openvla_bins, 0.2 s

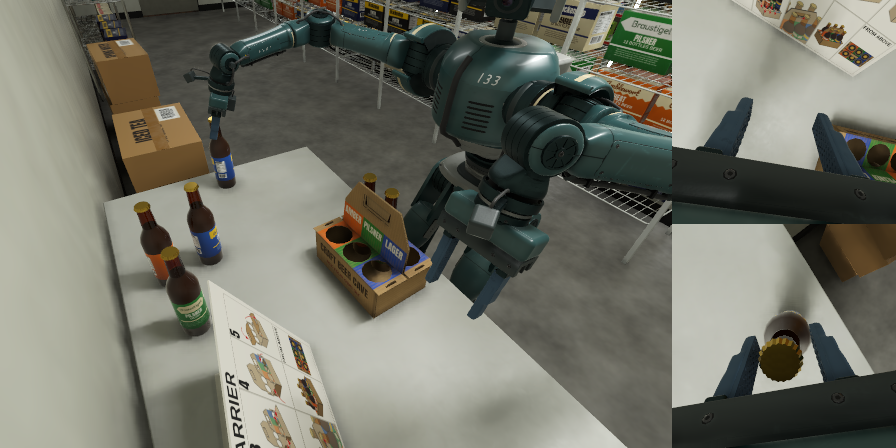R -357 -275 1106, -31 75 58, -16 -64 75, 50. L 156 87 493, -27 83 49, -60 -54 59, 61. Base. Camera 1507, 1 -76 -65

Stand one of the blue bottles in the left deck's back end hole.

128 128 128 128 128 128 47 128 128 128 128 128 128 142 128 128 128
